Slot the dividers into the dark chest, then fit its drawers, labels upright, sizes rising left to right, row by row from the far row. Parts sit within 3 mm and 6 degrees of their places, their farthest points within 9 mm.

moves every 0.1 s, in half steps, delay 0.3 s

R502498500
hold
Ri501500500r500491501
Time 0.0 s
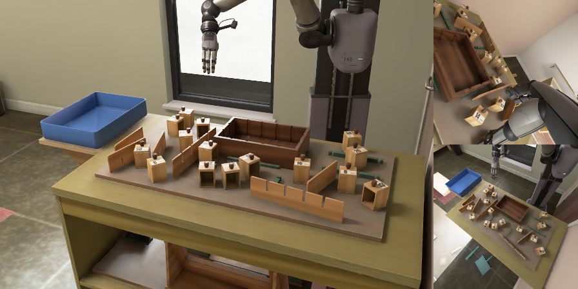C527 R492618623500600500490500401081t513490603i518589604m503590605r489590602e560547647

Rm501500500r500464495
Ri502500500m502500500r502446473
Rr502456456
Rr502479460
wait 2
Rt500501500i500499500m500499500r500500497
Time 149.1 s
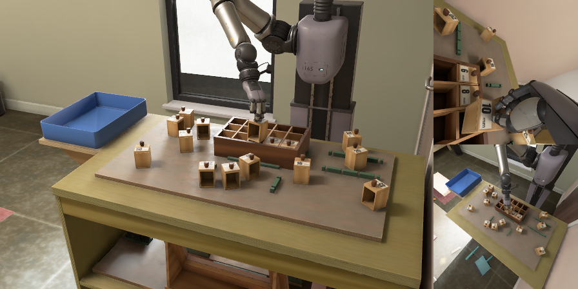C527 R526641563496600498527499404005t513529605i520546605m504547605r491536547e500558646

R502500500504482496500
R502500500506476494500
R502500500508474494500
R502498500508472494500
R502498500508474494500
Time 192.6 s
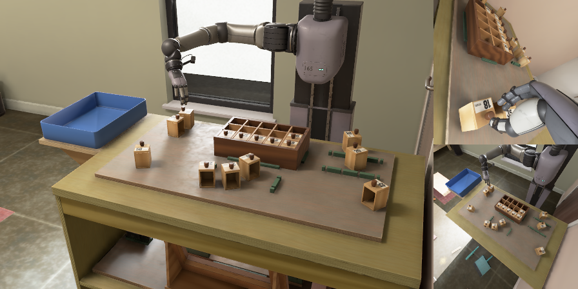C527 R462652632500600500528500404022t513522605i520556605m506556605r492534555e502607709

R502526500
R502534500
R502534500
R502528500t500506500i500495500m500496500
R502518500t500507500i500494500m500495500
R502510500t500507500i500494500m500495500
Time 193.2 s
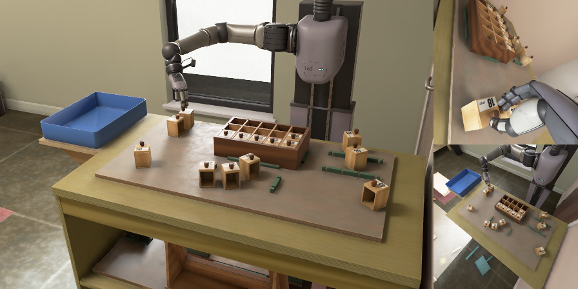C527 R462657632500600500528500404022t513522605i520556605m506556605r492534555e501608709

Rt500507500i500494500m500495500
Rt500507500i500494500m500495500
Rt500502499i500493500m500499500
R500502498t500509497i499496498m499496498
Rt501516494i498494497m499493497r500500498
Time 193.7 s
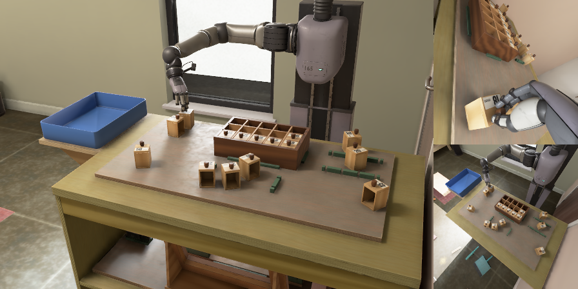C527 R462659632499600499528500404008t513529606i520549606m506551606r492534555e501608709

Rt502522491i497493495m499491495
Rt502520492i498492496r500500497
Ri498490496m500490495
R502494498m500490496r500500498
R502480498r500500498
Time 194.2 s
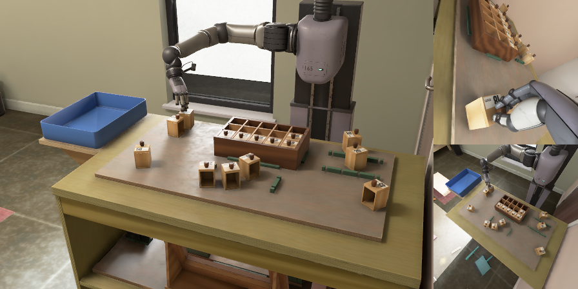C527 R462660632500600500528500404005t513531605i520548605m505550605r492534553e501608709

R502456498
R502428500r500500498
R506400496500496500500
R515382489502492500500r500500498
R536386472502482500500
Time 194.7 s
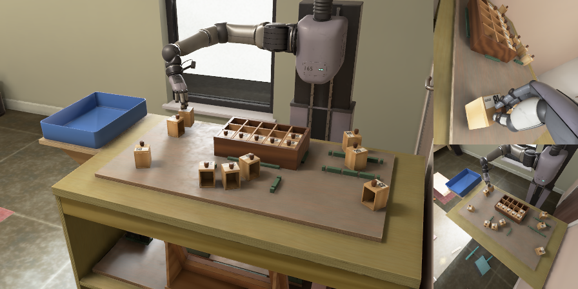C527 R462654632500600500528500404005t513531605i520547605m506550605r492534550e502608709

R565410450500468500500
R592442431500456500500r500501499
R607472418500446498500
R613488413500444498500
R615496413500442498500
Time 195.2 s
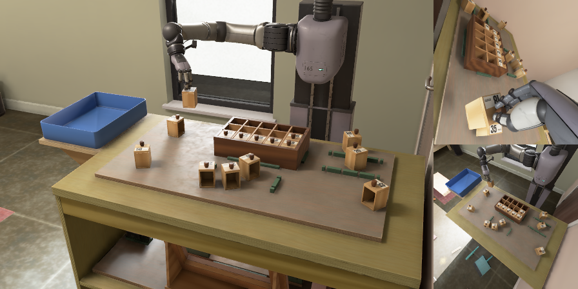C527 R470635626499600500542500409005t513531605i520547605m506550605r492534548e498606705

R617498413500442500500r500501499
R617500413500442500500
R617500413500442500500
R615500413500442500500
R617500413500442500500
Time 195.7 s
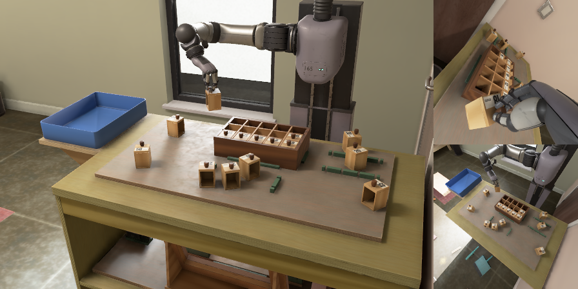C527 R493633608500600500574500433005t513531605i520547605m506550605r492536547e489604692

R617500413500442498500
R617500413500442498500
R617498413500442498500e495482350
R615500413500442500500e509486345
R615500415498444500500e523492344
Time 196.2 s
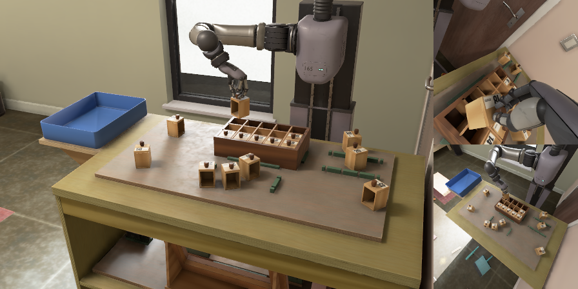C527 R516633591500600500595500468005t513531605i520547605m506550605r492536547e483599667

R606510424498450500500
R591522437498456500500
R565534454500468500500
R540540472500480500500
R521534487
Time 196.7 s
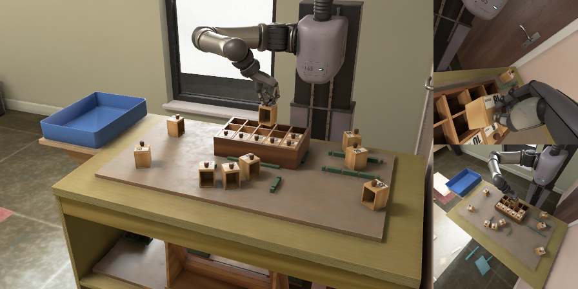C527 R537635574500600500600500505005t513531605i520547605m506550605r492536547e487597637

R510520495
hold
hold
hold
hold
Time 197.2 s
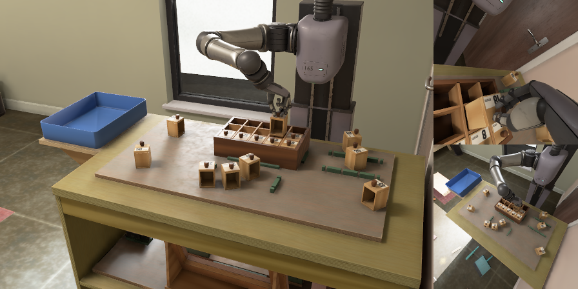C527 R542641570500600500599500514005t513531605i520547605m506550605r492536547e489599630

hold
R502498502
hold
R504498504
R504498502
hold
Rt502518493m499489495
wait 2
R500502500498500498500
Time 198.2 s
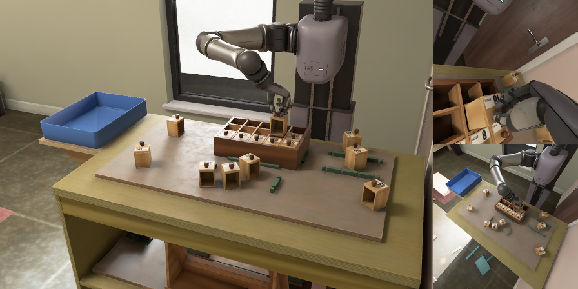C527 R543641570500600500599500514005t513531605i520547605m506550605r492536547e489598630

R498504500496502496500
R498510500
R500512500
R502510500
hold
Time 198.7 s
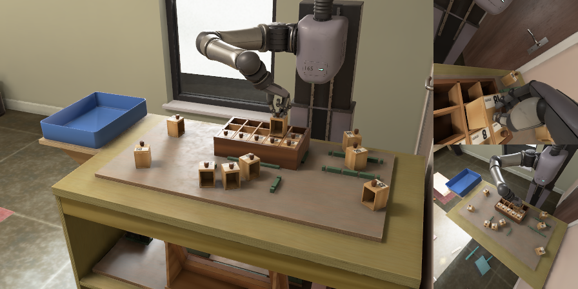C527 R542641570501600499599499513005t513531605i520547605m505550605r492536547e489599631

hold
hold
R502510502500498500500
R502520502500496500500
R502536500
R502546500500496500500
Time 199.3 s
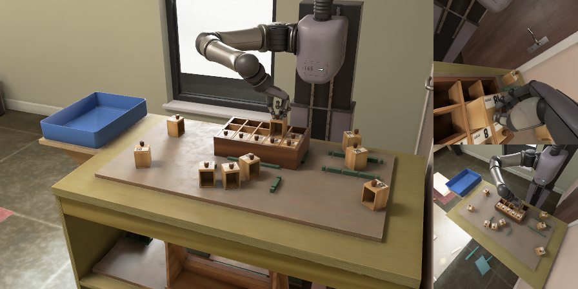C527 R542643570501600498599499513005t513531605i520547605m505550605r492536547e489600631

R502556500
R502560500e502530498
R502554500
R504540500
R504524500
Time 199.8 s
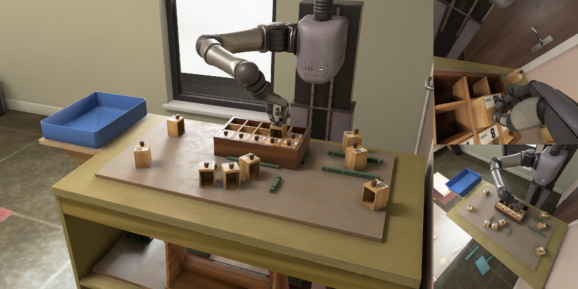C527 R542651570502600499599499516005t513531605i520547605m505550605r492536547e489603631

hold
hold
hold
Rt500509497i499495498m500494497
R502500502t500499500i500500501m500499500
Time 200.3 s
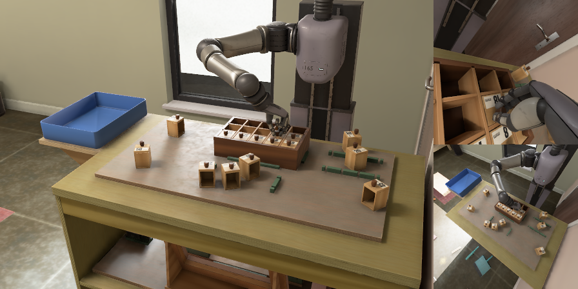C527 R542658570502600498599499516005t513531605i520547605m505550605r492536547e489606630

R502498502t500498500i500502500m500501500
R500494500t500497500i500503500m500503500
R500482500t500497500i500504500m500504500
R506466498500504500500t500493500i500508500m500507500r500499502
R528450492500516502500t500495500m500505500r500499504
R553444485500530502500i499504500m500502500r500498505
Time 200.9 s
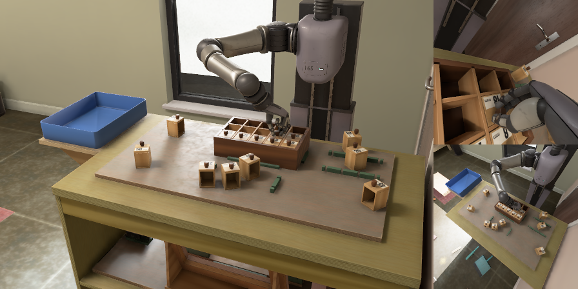C527 R542657570502600499599499516010t513528605i521550606m505552606r492536547e489606630

R587454473502550502500r500499505
R612470464502566500500r500499504e518474467
R628484459500578500500r500500503e527472454
R636492456500582500500r500500502
R638496456500584498500
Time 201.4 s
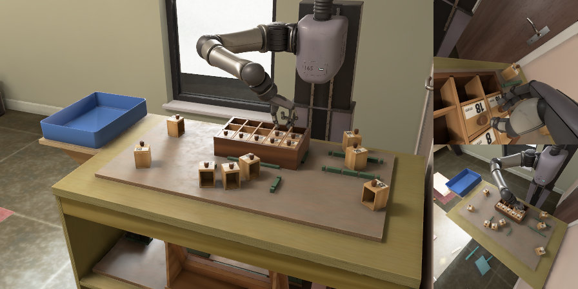C527 R550649567500600499600500497021t513523605i520556606m505557606r492534553e491600627

R640498456500584498500e576430420
R638502456498584498500e595428414
R636502456498582498500e609440414
R624508461498576498500e614462419
R608514464498566498500
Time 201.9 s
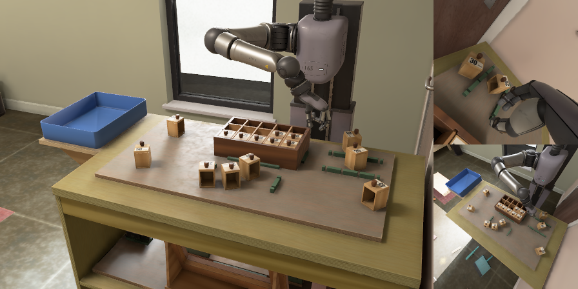C527 R577647558499600500583501444021t513523605i520556606m505557606r492534555e502589613

R579522473498548500500
R551524483498532500500
R526520493
hold
hold
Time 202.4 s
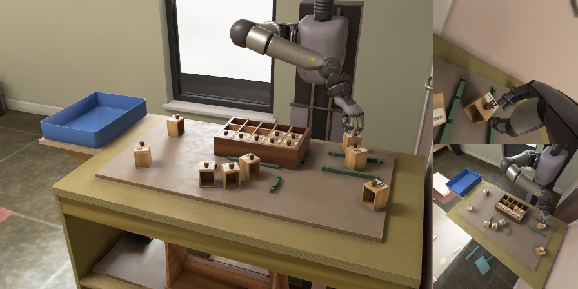C527 R599650550500600500549500413021t513523605i520556606m505557606r492534555e522585600

hold
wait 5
R500506500
R500514500
R500528500
R500534500
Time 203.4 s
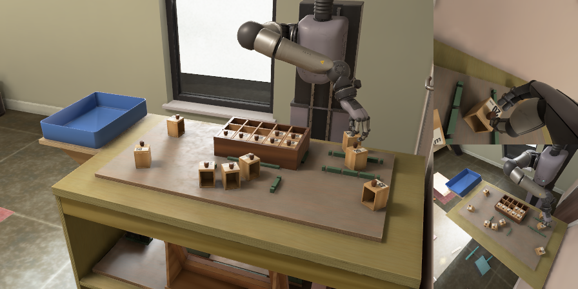C527 R601652550500600500545500411021t513523605i520556606m505557606r492534555e524586599

R500534500
R500528500t500505500i500494500m500495500
R500520500t500506500i500493500m500494500
R500510500500502500500i500493499m500494499
Rt500506499i500492499m500494499
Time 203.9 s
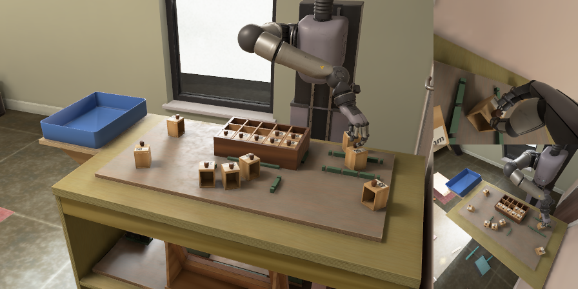C527 R600658550500600500545500411021t513523605i520556606m505557606r492534555e524589598

Rt500501500m500494500
Rt500501500i500497500m500499500
Rt500508497i499498498m500498498
Rt501517494i499496497m500496497r500500498
Rt502520492i498493496m499493496
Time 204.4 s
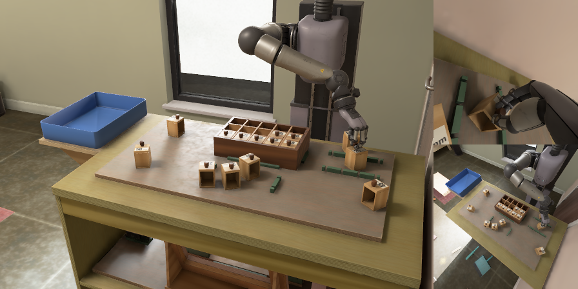C527 R600659549500600500544500410008t513527605i520547606m505549606r492534555e524589597

Rt502518493r500500497
hold
R502494500t502516494r500500498
R500482500r500500498
R500458500e494484506
R500428500t501511497i499494499m501495498r500500498
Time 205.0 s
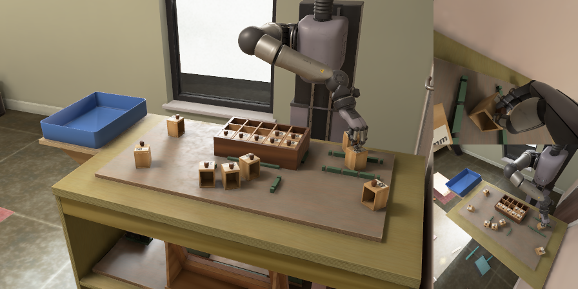C527 R600660550500600500544500410006t513530604i520548605m504549605r492534552e524589597

R496402504500494500500r500500498
R486384507500484500500i499494498r500500498
R469388514500466500500r500501498e448458543
R447412521500448500500e427490548
R427442528500432500500e413524551
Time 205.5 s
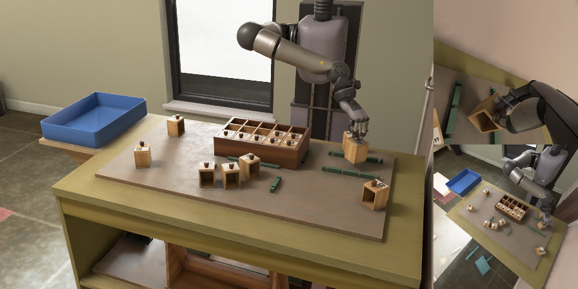C527 R600648550500600500545500411006t513529604i520548606m505549605r492534549e522582601

R418470531500422500500t501513495m499494497r500501499e413548549
R416486531500418500500t501515495i499494498m499493497e422562545
R416494531500416500500t502516493i499493497m499492496e434568540
R418498531500416500500t502516494i498492497r500501500
R418500533500414500500
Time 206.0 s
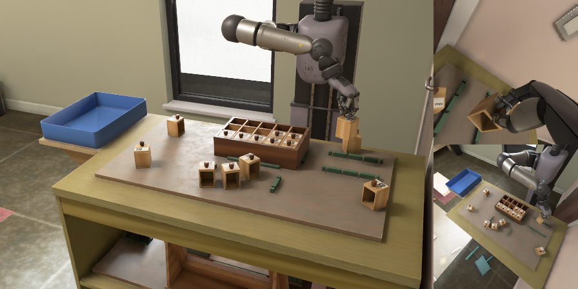C527 R588634554500600500576500435006t513530604i520548605m505549605r492535547e506585610

R418500533500416500500
R416498533500416500500
R416498531500416500500e487530513
R416498531500416500500e494524504
R416500531500416500500e498520500
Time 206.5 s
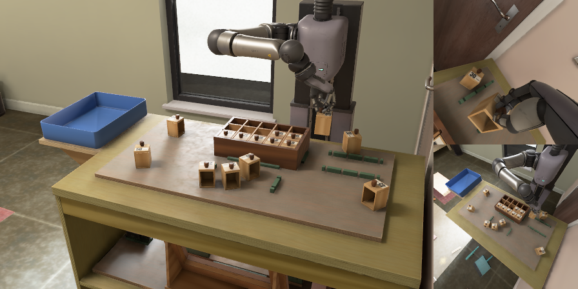C527 R570634561500600500599500487006t513530604i520548605m504549605r492536547e498596616

R418498531500416500500e502510496
R418500533502416502500e502504498
R418498531500416502500e502494498
R416500531500416502500e502472500
R416502531500418502500e500452506
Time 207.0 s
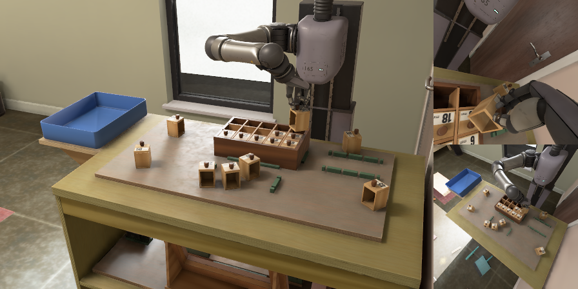C527 R553634567501600500590499544006t513530604i520548605m504549605r492536547e497600617

R422512531500422502500e500448508
R431522526500432502500e501452510
R449532521500448502500e500466508
R467536514500466502500e502474504
R484530507e504482500
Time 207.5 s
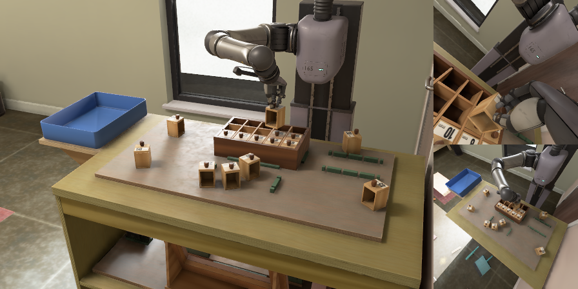C527 R536635574501600500552500585006t513530604i520548605m504549605r492536547e497592619

R494518502500492500500
hold
hold
hold
hold
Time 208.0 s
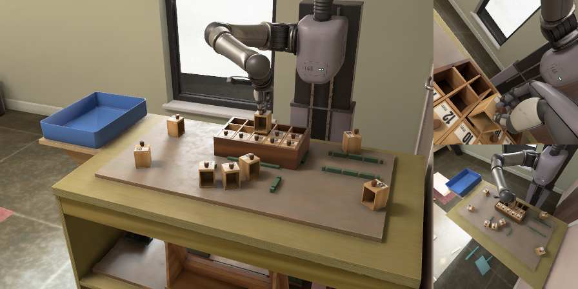C527 R530641576500600500534500594006t513530604i520548605m504549605r492536547e497589619

hold
Rt501515494
R504498500
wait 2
R504500498504504500500
R504502496506506500500e509494489
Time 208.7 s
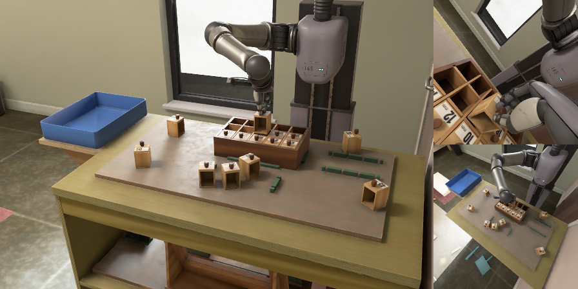C527 R530641576500600500534500594006t513530604i520548605m504549605r492536547e497589619

R504504496506506500500
R504504498e510486491
R502506500e508486494
R502510502e506488496
hold
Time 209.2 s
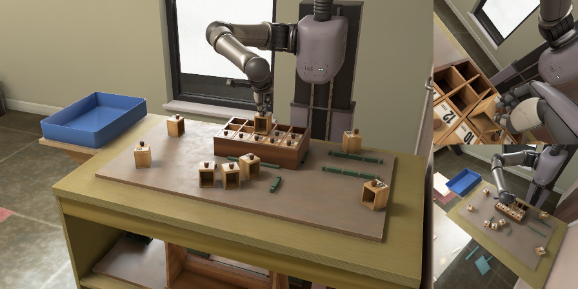C527 R530642575501600503537497593006t513530604i520548605m504549605r492536547e499588618

hold
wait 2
R502508500502500500500
R502520500
R502536500
R502546500502502500500
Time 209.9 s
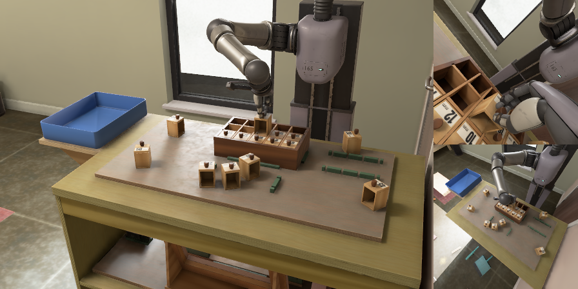C527 R530643575501600503537497593006t513530604i520548605m504549605r492536547e499587618

R502556502
R504560502
R504552500
R502540500
R502522500
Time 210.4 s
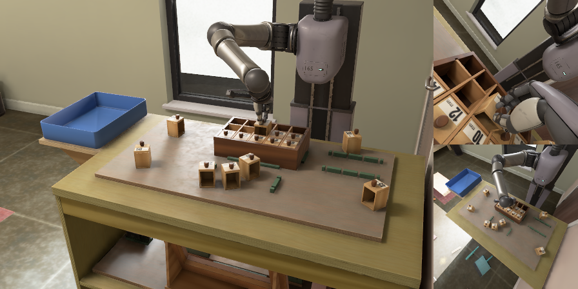C527 R530651575501600504538496593006t513530604i520548605m504549605r492536547e500591616

R502510502
hold
hold
Rt500507498i499495499m500495498
R502498500t501500500i500499500m500499500
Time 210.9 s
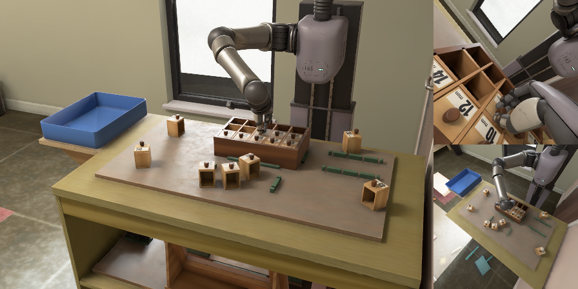C527 R530658575501600504538496592006t513530604i520548605m504549605r492536547e500593615

R502496500t500498500i500502500m500502500
R502494500t500498500i500503500m500503500
R502482500t500497500i500504500m500504500
R502468498500502500500t500494500i500506500m500505500r500499502
R495454486500516500500r500498505
R488446471498532500500m501502500r500498506
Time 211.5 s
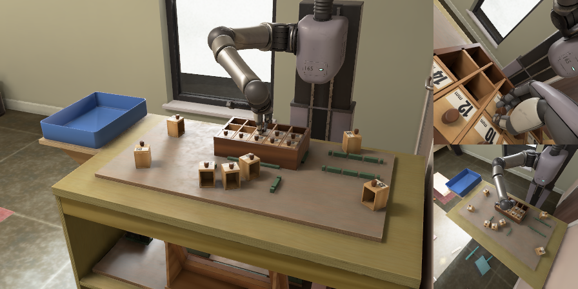C527 R530657575501600504538496592011t512528604i520551605m504552605r492536547e500592615

R477454451498552502500r500499505
R470466438498568502500r500499504
R466482430498576502500e504514492
R466490426498580502500
R466496426498580502500
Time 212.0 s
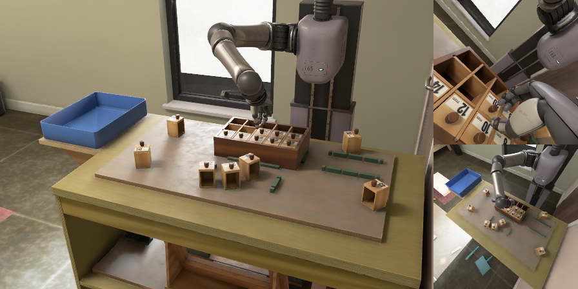C527 R527648568502600503559496581021t512523604i520556605m505556605r492534554e500590616

R466496426498580502500
R466498426498580502500
R466498426498580502500
R466498426498580502500
R466500428498580502500
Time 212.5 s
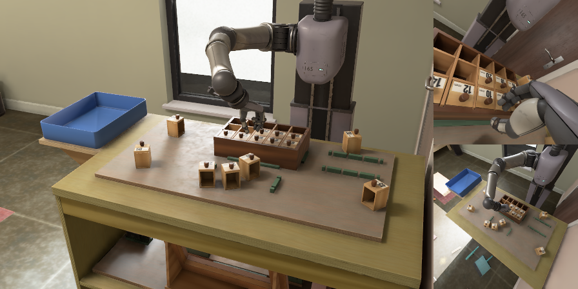C527 R519647553502600502593498537021t512523604i520556605m505556605r492533555e502593613

R466500428498580502500
R466500428498580502500
R468500426498580504500
R466502426500578504500
R468508430500574502500
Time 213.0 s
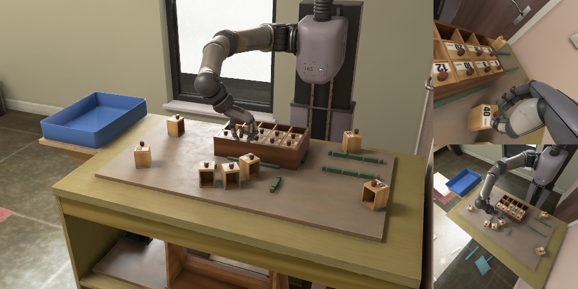C527 R512648538502600500598499482021t512523604i520556605m505556605r492533555e504595610

R472514437500566502500
R479520453498552502500
R486522469498534502500
R495516484498518502500
hold
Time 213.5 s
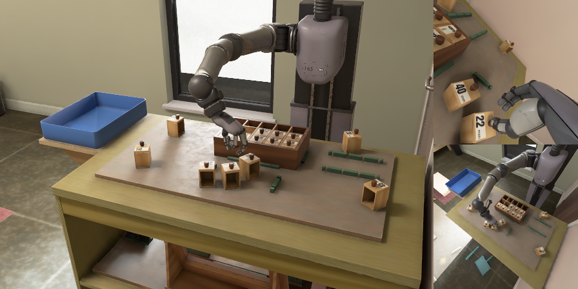C527 R505650525500600501578500437021t512523604i520556605m505556605r492533555e508597607

hold
hold
R502498502500500500500
hold
hold
hold
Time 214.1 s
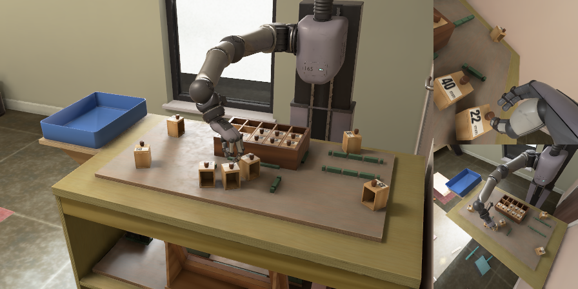C527 R504652523500600500573500431021t512523604i520556605m505556605r492533555e508598606

R502504502
R502514502
R502526502
R502534502
R502532502
R502528502t500503500i500495500m500496500
R502516502t500504500m500495500
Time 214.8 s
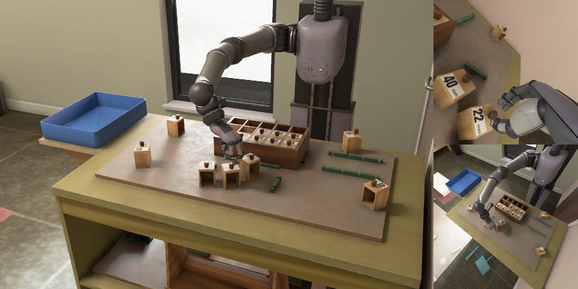C527 R504656523500600500573500431021t512523604i520556605m505556605r492533555e508600606

R502510502i500494500m500495500
Rt500503501i500494500m500495500
Rt500503501i500494500m500495500
Rt500504500i500494499m500495500
R502502502t500502499i500496499m500499499
